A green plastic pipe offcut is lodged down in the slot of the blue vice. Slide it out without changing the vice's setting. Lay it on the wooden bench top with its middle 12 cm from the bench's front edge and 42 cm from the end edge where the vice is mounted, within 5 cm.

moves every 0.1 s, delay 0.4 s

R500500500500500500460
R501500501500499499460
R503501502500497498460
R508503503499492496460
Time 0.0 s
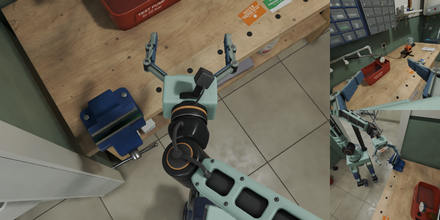C574 R509649332505529595600495496138e569589218

R513506505497485493460
R518509503496480489460
R521512500496478487460
R526514497496478486500
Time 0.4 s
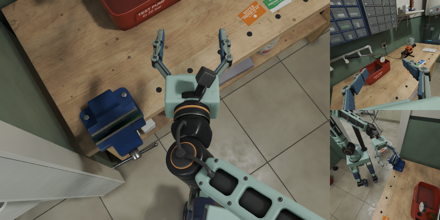C574 R511650333500530596600492502099e572590216

R531516496495480485500
R532516494496484485500
R529515493497489487500
R525512493497493490500
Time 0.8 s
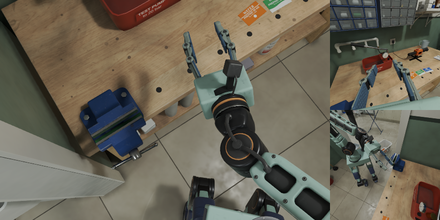C574 R520655333477537590591475534045e586593207

R517510494496497495500e453495481
R511510496496500499500e455495490
R511509498496500499500e471497497
R512508497496500499500
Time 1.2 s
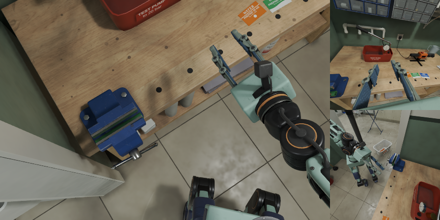C574 R533661330468546583576461551045e583595196

R512507496496500500500
R515510493492500503500
R524516487484500508500
R529519481480500513500
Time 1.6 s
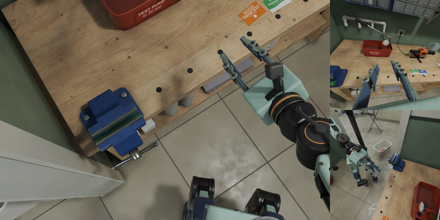C574 R538664329469551580575462554045e569594192

R527518478480500517500
R523515478482500520500
R520513478484500522500
R518512479487500524500
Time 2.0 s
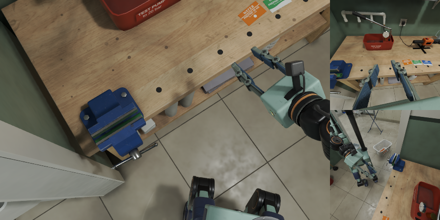C574 R548670323462563568578482560045e563592195

R515513479489499526500
R512514483491498526500
R510515488493497526500
R502517493496495525500
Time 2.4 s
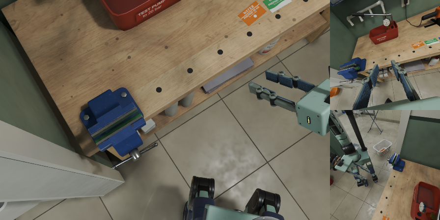C574 R557676313441561552577523560045e564590208

R491519496498491525500
R477521500502486521500
R463523505506482515500
R454523508509479509500
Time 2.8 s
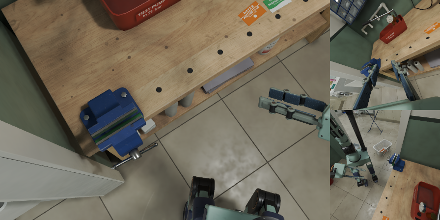C574 R561683307419539543558556559045e570592240

R452521508511477503500
R455519508513477499500
R456518508515478498500e480518525
R458517508516479498500e478516521
